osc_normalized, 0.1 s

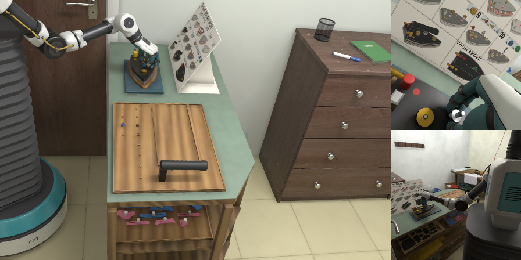R 613 -278 70, 1 1 -100, 79 -61 0, 14, tips 12 33 124, 25 59 125, 5 65 126, -10 43 56, -22 42 51. Base. Camera -380 -1543 979, 58 54 -61, 74 -66 13

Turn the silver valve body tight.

[0.000, 0.000, 0.000, 0.000, 0.000, 0.000, 0.57, -0.003, -0.016, 0.001, 0.001, 0.017, 0.001, 0.000, 0.017, 0.001, 0.000, 0.000, 0.000, 0.000, 0.000, 0.000, 0.000, 0.000, 0.000]
